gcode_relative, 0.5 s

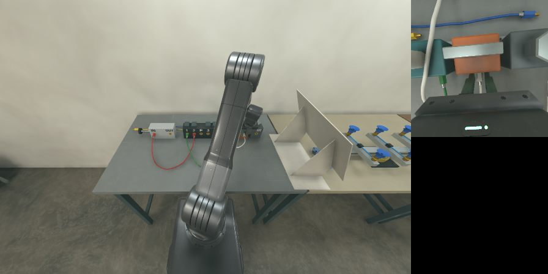R 590 -265 61, 26 0 -96, 0 -100 0, 22. Base. Head 0 45. Camera -86 -1 708, 71 0 -71, 0 -100 0

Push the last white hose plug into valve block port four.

G91 G1 X-3.7 Y1.1 Z16.7 A0.0 B0.0 C0.0 S25.6
M100 (base) -0.3 0.1 0.0
